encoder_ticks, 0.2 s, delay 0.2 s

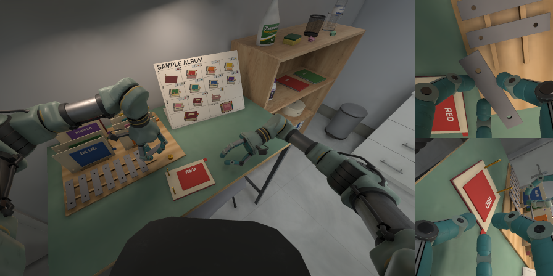R joints 57 28 -65 65 -79 100 113, 482 -42 56, -42 84 -33, 67 54 51, 22, tips 0 -19 147, 16 9 147, -16 10 147. L joints 80 46 -80 110 -135 116 78, 468 228 86, 0 0 -100, 59 81 0, 28, tips 0 25 147, 17 -11 146, -19 -11 146. Torso joints 405. Base. Camera 107 5 560, 68 4 -73, 5 -100 0
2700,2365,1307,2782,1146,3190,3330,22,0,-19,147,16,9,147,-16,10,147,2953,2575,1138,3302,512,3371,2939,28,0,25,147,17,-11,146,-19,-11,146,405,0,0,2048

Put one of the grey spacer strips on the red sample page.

2701,2364,1307,2781,1146,3191,3329,22,0,-19,147,16,9,147,-16,10,147,3016,2575,1052,3399,573,3304,2510,13,0,18,145,13,-4,144,-16,-8,145,405,0,0,2048
